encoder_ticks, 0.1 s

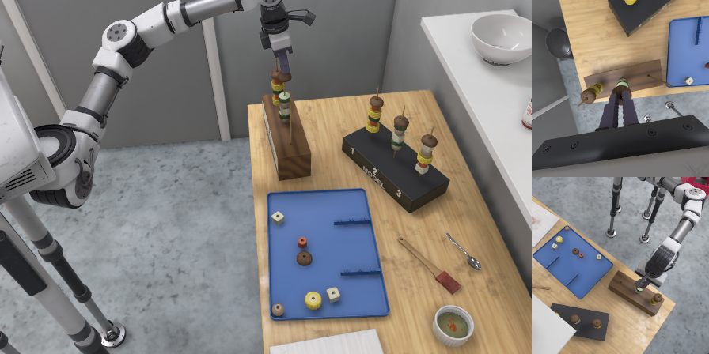R joints -44 110 84 68 73 94 -4, 862 63 287, 13 -6 -99, -39 -92 0, 9. Torso joints 491. Base. Camera 277 -837 1044, 33 58 -74, 84 -54 -5
1550,3303,3005,2824,2883,3119,1999,9,491,0,0,2048

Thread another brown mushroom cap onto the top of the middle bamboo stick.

1620,3309,3046,2728,2878,3200,2033,10,491,0,0,2048
